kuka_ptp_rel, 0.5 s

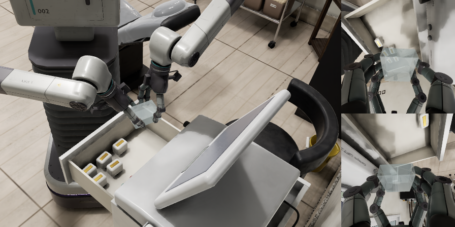R joints 78 7 -86 81 -90 63 46, 411 220 936, -14 50 -85, -93 -37 -6, 64, tips 0 -43 145, 12 38 146, -12 37 147. L joints -29 112 17 127 -85 51 66, 394 266 941, 14 -17 -97, 93 37 7, 66, tips 0 43 146, 12 -40 147, -12 -40 147. Torso joints 272. Camera 1142 205 1724, -68 12 -73, 10 99 7

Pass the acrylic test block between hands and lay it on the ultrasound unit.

R: GRIP(69.7)
R: SET_thumb({thumb_x 0.0, thumb_y -29.3, thumb_z 5.1})
R: SET_index({index_x 0.0, index_y 25.6, index_z 4.4})
R: SET_middle({middle_x 0.0, middle_y 25.7, middle_z 4.7})
L: PTP_REL {A1 -0.03, A2 0.04, A3 0.02, A4 0.02, A5 0.00, A6 -0.02, A7 0.05}
L: GRIP(48.9)
L: SET_thumb({thumb_x 0.0, thumb_y -16.3, thumb_z -5.1})
L: SET_index({index_x 0.0, index_y 14.2, index_z -3.3})
L: SET_middle({middle_x 0.0, middle_y 13.2, middle_z -3.3})
